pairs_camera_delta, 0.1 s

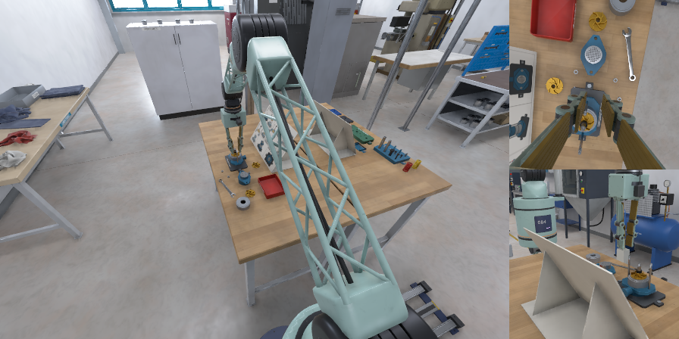R -111 -124 1160, 0 77 64, -94 22 -26, 32. Camera 858, 0 -75 -66

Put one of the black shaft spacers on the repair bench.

position x=-10 y=-31 z=+44 rotation rx=+1.5 ry=-0.2 rz=+0.3
